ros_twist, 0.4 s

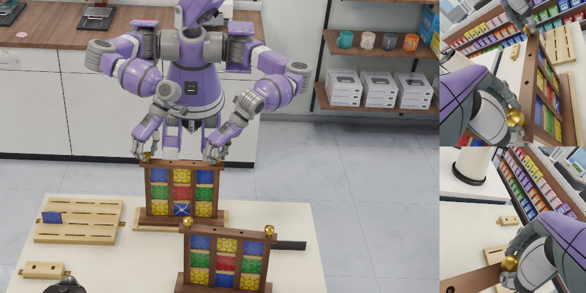R 559 -117 294, 0 0 -100, 69 -72 0, 21, tips 17 30 124, 24 66 125, 6 65 124, -10 41 64. L 559 115 294, 0 1 -100, -50 86 1, 21, tips 14 -30 123, 24 -66 125, 6 -66 124, -10 -40 63. Base. Camera 2001 85 1367, -81 2 -58, -1 100 5

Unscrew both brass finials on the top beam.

right_twist: {linear: {x: 0.001, y: 0.000, z: 0.002}, angular: {x: 0.01, y: 0.01, z: 1.78}}
right_gripper: {position: 0.005}
right_thumb: {thumb_x: -0.002, thumb_y: 0.003, thumb_z: 0.001}
right_index: {index_x: 0.001, index_y: -0.006, index_z: 0.002}
right_middle: {middle_x: -0.002, middle_y: -0.006, middle_z: 0.000}
right_ring: {ring_x: 0.000, ring_y: 0.000, ring_z: -0.011}
left_twist: {linear: {x: 0.000, y: -0.001, z: -0.001}, angular: {x: 0.01, y: 0.01, z: 1.77}}
left_gripper: {position: 0.006}
left_thumb: {thumb_x: 0.000, thumb_y: 0.000, thumb_z: 0.000}
left_index: {index_x: -0.002, index_y: 0.005, index_z: -0.001}
left_middle: {middle_x: -0.002, middle_y: 0.005, middle_z: 0.001}
left_ring: {ring_x: 0.000, ring_y: 0.000, ring_z: -0.011}
cmd_vel: {linear: {x: 0.000, y: 0.000}, angular: {z: 0.000}}
